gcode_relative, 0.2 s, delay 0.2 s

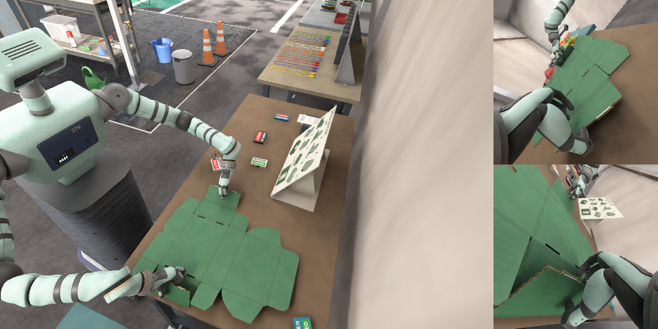R 639 -147 836, 30 3 -95, 38 91 15, 29, tips 8 8 93, 14 61 91, 5 39 60. L 577 248 825, 15 -11 -98, -29 95 -15, 23, tips 15 -15 90, 13 -65 91, 5 -36 62. Base. Camera 942 -302 1695, -31 62 -72, 88 48 4

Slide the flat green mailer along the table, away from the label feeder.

T1 G91 G1 X-22.1 Y7.1 Z0.2 A-0.2 B0.0 C-0.3 S13.2
T1 M100 (index) -0.5 2.6 0.5
T1 M100 (middle) -0.1 0.7 0.3
T2 G91 G1 X-20.9 Y7.4 Z-0.2 A0.0 B0.1 C-0.2 S23.2
